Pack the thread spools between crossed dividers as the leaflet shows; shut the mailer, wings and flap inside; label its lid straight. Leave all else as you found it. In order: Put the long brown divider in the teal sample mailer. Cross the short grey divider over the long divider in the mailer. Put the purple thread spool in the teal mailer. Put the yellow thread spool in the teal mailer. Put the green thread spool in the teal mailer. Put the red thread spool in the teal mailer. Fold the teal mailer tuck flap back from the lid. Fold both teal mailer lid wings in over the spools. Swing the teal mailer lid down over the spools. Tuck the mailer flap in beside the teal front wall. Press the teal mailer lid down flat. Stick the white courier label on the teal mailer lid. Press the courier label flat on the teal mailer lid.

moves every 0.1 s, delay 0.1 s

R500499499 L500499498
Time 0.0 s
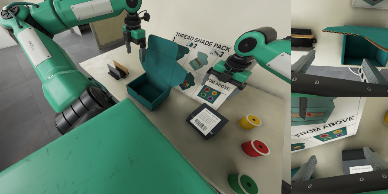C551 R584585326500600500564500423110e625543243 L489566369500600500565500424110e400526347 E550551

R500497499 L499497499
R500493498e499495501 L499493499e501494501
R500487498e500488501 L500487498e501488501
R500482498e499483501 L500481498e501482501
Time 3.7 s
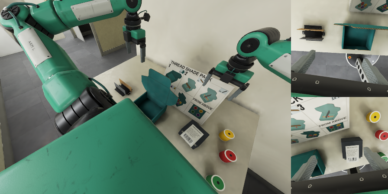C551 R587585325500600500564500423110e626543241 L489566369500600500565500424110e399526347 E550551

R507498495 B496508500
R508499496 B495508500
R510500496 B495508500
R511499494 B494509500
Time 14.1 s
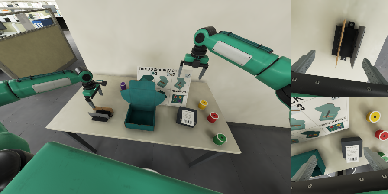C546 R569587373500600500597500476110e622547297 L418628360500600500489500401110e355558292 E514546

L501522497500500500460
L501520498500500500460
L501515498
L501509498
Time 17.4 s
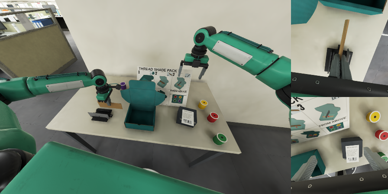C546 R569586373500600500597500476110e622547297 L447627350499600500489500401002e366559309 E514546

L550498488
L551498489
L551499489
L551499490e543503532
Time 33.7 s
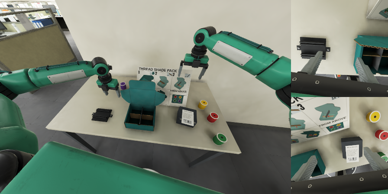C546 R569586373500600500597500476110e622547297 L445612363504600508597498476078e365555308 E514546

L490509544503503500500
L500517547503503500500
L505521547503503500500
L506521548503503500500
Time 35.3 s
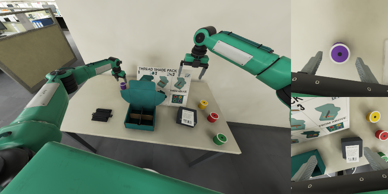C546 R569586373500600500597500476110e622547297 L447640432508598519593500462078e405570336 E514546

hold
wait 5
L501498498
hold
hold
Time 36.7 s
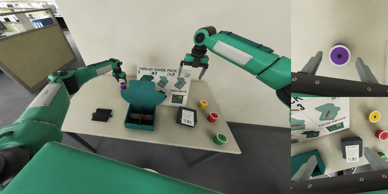C546 R569586373500600500597500476110e622547297 L447644432508598519593500463078e407572337 E514546

L500510499
L501506498
L501502498
hold
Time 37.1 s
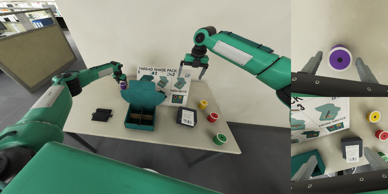C546 R569586373500600500597500476110e622547297 L447649432508598519593500463078e408574337 E514546

L500498499500500500460
L500499499500500500460
L500499498501500500460e504498502
L500499498501500500460
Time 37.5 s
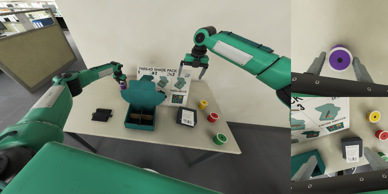C546 R569586373500600500597500476110e622547297 L447649432508598519593499463055e408574337 E514546

L500499498500500500490
L501499499500500500490
L501499499500500500490
hold
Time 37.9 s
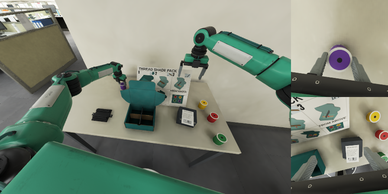C546 R569587373500600500597500476110e622547297 L447649432508598519593500463054e408574337 E514546

hold
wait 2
L500486499
L500472498
L500457498
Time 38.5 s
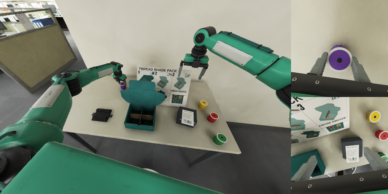C546 R569587373500600500597500476110e622547296 L447645432508598519593500463054e406571336 E514546

L501452494
L499458478500501500500e478479493
L498471461500502500500
L496481451500503500500
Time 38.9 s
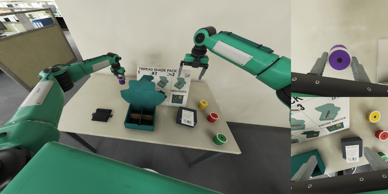C546 R569587373500600500597500476110e621547296 L446628426508598520593500463054e394562332 E514546

L496488447499503500500
L497490446499503500500e466493477
Re498500501 L497491446499503499500
L497491445499503500500
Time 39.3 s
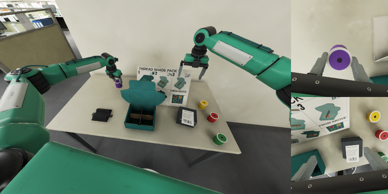C546 R569586373500600500597500476110e622546297 L445622404508598520591500459054e378558321 E514546

L497490445499503500500
L497491445499503500500
L499491446499503500500
L505492447499504500500
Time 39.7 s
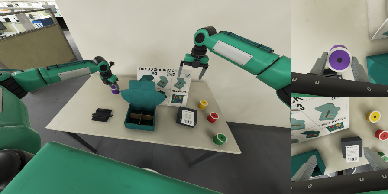C546 R569586373500600500597500476110e622546297 L443619380509598519589500455054e366558309 E514546

L513494448499504500500
L526499454499503500500
L537503461500503500500
L544505469500504500500e518500523
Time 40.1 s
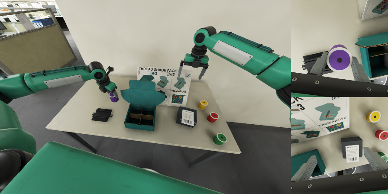C546 R569586373500600500597500476110e622546297 L449618362510598518587500451054e363558305 E514546

L548506473499504500500e526500530
L549507474499503500500e531502533
L548507474500503499500
L548506475500503499500
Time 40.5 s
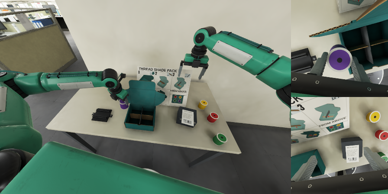C546 R569586373500600500597500476110e622546297 L471621348510598517584501446054e377559320 E514546

L548506475500503500500
L547507475500503500500
L544506476500503500500e544506526
L539505479e540503522
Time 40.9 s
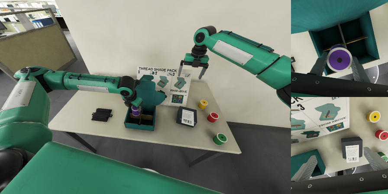C546 R569586373500600500597500476110e621546297 L491624338511598517582501443054e395562333 E514546

L532503483500502499500e534506515
L521502489e523504509
L512501492e515503505
L505500495500501500500
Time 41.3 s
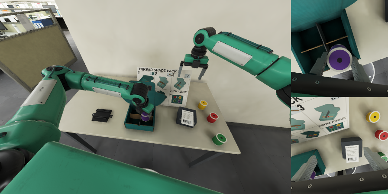C546 R569587373500600500597500476110e621546297 L503627333512598517581501441054e406564338 E514546

hold
L500500499
hold
hold
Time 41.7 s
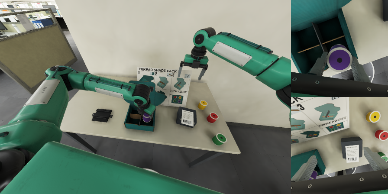C546 R569588373500600500597500476110e622547297 L504628332512598517580500440054e407565338 E514546

hold
hold
L499499499
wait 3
L500511499
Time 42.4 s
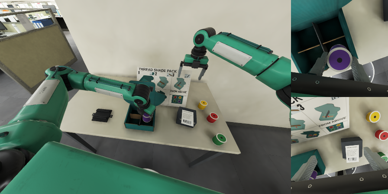C546 R569588373500600500597500476110e622547297 L504628332512598517580500440054e406565338 E514546

L501524500
L501531500
L500532499
L499528499e502514499
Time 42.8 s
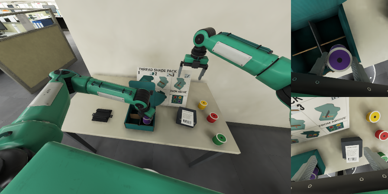C546 R569588373500600500597500476110e622547297 L504638332512598517580500440054e407573337 E514546

L500523499
L500516499
L500512498
L500507499
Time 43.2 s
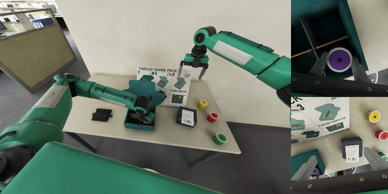C546 R569586373500600500597500476110e621546297 L504646332512598517580500440054e408575337 E514546

L500503499500500500510
L500501499500500500505
hold
hold
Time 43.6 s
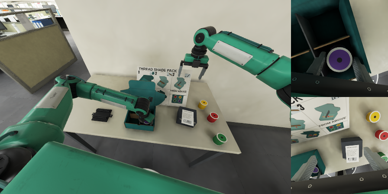C546 R569587373500600500597500476110e621546297 L504649332512598517580500440059e408576337 E514546

hold
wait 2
R509509499502502499468 L500488499
R518519499504504498500 L499477499
R528529499505506498500 L498467499500499500500
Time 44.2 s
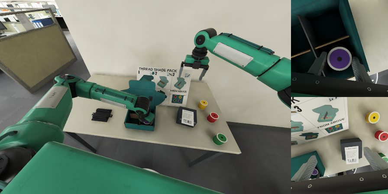C546 R573591373501600503596500473089e625548295 L504644332512598517580500440059e408574337 E514546

R533535499506508497500 L493461501500498500500e492477500
R535538499507508497500 L477468505498495501500e478479493
R535538499507508497500 L461480509497492502500e463485485
R535538499507508497500 L453487511496491502500e456490479
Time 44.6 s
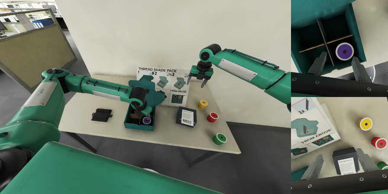C546 R587608373506599512592499462078e633556288 L494631335510598515584500446059e397566334 E514546

R534537500507508496500 L451490512496490501500e458489476
R535537500508508496500e514516484 L451492512496490502500
R536538499507508497500e512517485 L451492512496490502500
R536536499507508497500e510517486 L451491512496490502500
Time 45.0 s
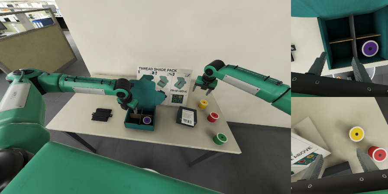C546 R603624374513597521587499451078e641563280 L474627340506599510591499459059e379561322 E514546

R534536499507508497500e508516488 L451492511496490502500
R528530500506507497500 L451492511496490502500
R523524499505505498500 L452491512497490502500
R516516499504504498500 L453491512497490502500
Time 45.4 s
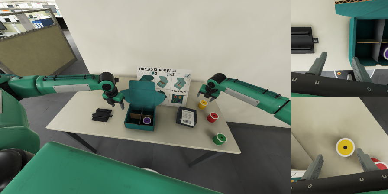C546 R616638374520594528582500442078e644570275 L452624345503600505596499474059e365559308 E514546

R510509499 L456492511497491502500
R505504499 L461493508497492502500
L469494506497493502500
R500499499 L479495505498495501500
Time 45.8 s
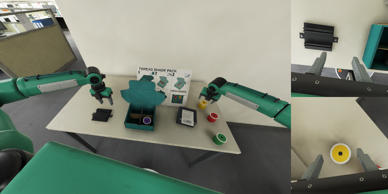C546 R619641374521593529580500441078e644571274 L437621349501600501599499485059e359558299 E514546

L488497503
L495498501500499501500
L499499499
hold
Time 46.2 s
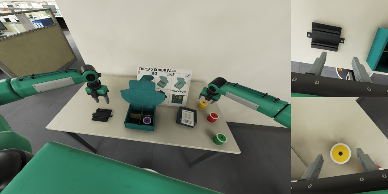C546 R619641374521593529580500441078e644571274 L432621351500600500599500488059e357558296 E514546

hold
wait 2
R500498498
hold
hold
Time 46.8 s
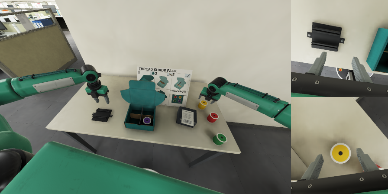C546 R619641374521593529580500441078e645571274 L432621350500600500599500488059e357558296 E514546

hold
R501507499501501500500
R502514499
R501518498
R501516499
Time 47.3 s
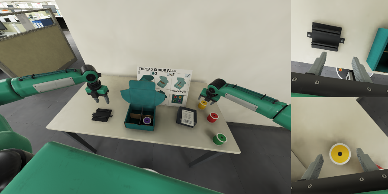C546 R619644374522593529580500440078e644572274 L432621350500600500599500488059e357558296 E514546

R501512499
R500507499
R499503499
hold
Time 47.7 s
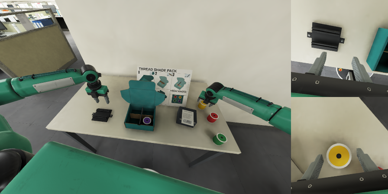C546 R619650374522593529580500440078e643575274 L432621350500600500599500488059e357558296 E514546

hold
R500499498500500500460
R500499498500500500460
R501499499500500500460
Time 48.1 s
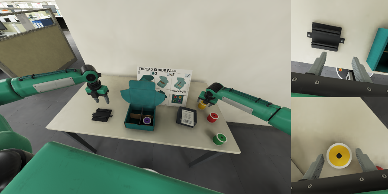C546 R619650374522593529580500440055e643575274 L432621350500600500599500488059e357558296 E514546

R501499499500500500490
R500499499500500500490
R500499499500500500490
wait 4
R500487499e501491501
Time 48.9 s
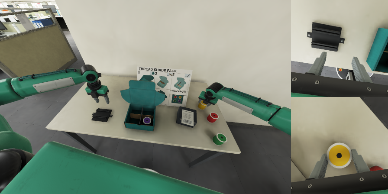C546 R619650374522593529580500440055e643575274 L432621350500600500599500488059e357558296 E514546

R500473499
R499460498
R495455496
R482460491
